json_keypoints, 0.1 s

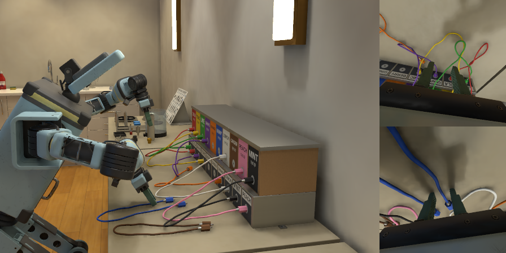R 438 -185 16, 50 0 -87, 0 100 0, 32. L 478 301 228, 26 0 -97, -2 100 -1, 38. Base. Camera 309 -1543 557, 19 96 -19, 98 -20 -1
{"right": {"points": [378.0, -184.6, 120.1, 437.5, -210.6, 16.0, 437.7, -158.8, 16.0]}, "left": {"points": [447.2, 301.1, 344.0, 478.0, 330.0, 227.9, 478.9, 271.8, 228.3]}, "base": [0.0, 0.0, 0.000]}

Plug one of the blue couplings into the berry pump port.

{"right": {"points": [404.4, -185.5, 119.2, 464.9, -209.5, 15.1, 463.2, -157.8, 15.1]}}
